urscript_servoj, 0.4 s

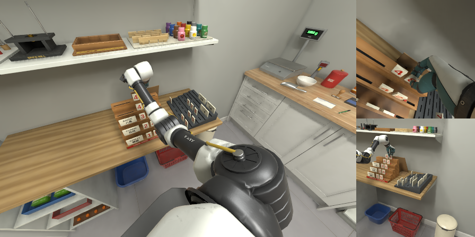R joints 54 11 65 0 -80 10, 674 -358 248, 5 -2 -100, 96 -29 6, 12, tips 14 34 124, 24 60 125, 7 61 125, -10 41 59, -22 40 54. Torso joints 441. Base. Head -45 46. Camera 51 -61 686, 49 -49 -72, -70 -71 0
servoj([0.9449, 0.1925, 1.1400, -0.0071, -1.3960, 0.1700])
rq_move(223)
set_thumb([0.014, 0.034, 0.124])
set_index([0.024, 0.060, 0.125])
set_middle([0.007, 0.061, 0.125])
set_ring([-0.010, 0.041, 0.059])
set_little([-0.022, 0.040, 0.054])
set_torso([0.441])
set_base([0.000, 0.000, 0.0000])
set_head([-0.7813, 0.7982])

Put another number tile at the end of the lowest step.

servoj([0.9574, 0.1937, 1.1551, -0.0065, -1.4231, 0.1672])
set_thumb([0.014, 0.033, 0.124])
set_index([0.024, 0.060, 0.126])
set_ring([-0.010, 0.040, 0.065])
set_little([-0.021, 0.039, 0.059])
set_base([0.000, 0.000, 0.0002])
set_head([-0.7788, 0.7985])
